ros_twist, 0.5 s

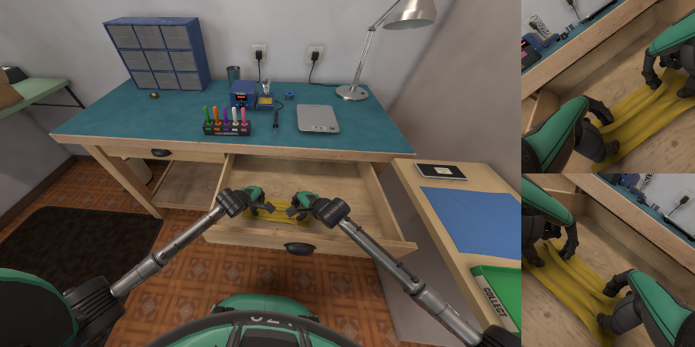R 447 -97 740, 0 14 -99, 99 16 2, 34, tips 15 23 124, 23 71 126, 6 71 125, -10 40 66, -21 39 59. L 454 50 741, 0 -15 -99, -98 17 -3, 36, tips 15 -21 124, 24 -73 126, 7 -72 125, -10 -40 66, -22 -39 59. Base. Head 5 44. Camera 121 7 1327, 65 6 -76, 9 -100 -1

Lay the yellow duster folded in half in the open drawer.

right_twist: {linear: {x: 0.000, y: -0.001, z: -0.008}, angular: {x: 0.00, y: 0.00, z: 0.00}}
right_gripper: {position: 0.034}
right_thumb: {thumb_x: 0.000, thumb_y: 0.000, thumb_z: 0.000}
right_index: {index_x: 0.000, index_y: 0.000, index_z: 0.000}
right_middle: {middle_x: 0.000, middle_y: 0.000, middle_z: 0.000}
right_ring: {ring_x: 0.000, ring_y: 0.000, ring_z: 0.000}
right_little: {little_x: 0.000, little_y: 0.000, little_z: 0.000}
left_twist: {linear: {x: 0.000, y: 0.001, z: -0.008}, angular: {x: 0.00, y: 0.00, z: 0.00}}
left_gripper: {position: 0.037}
left_thumb: {thumb_x: 0.000, thumb_y: 0.000, thumb_z: 0.000}
left_index: {index_x: 0.000, index_y: 0.000, index_z: 0.000}
left_middle: {middle_x: 0.000, middle_y: 0.000, middle_z: 0.000}
left_ring: {ring_x: 0.000, ring_y: 0.000, ring_z: 0.000}
left_little: {little_x: 0.000, little_y: 0.000, little_z: 0.000}
cmd_vel: {linear: {x: 0.000, y: 0.000}, angular: {z: 0.000}}
head: {pan: 0.00, tilt: 0.00}
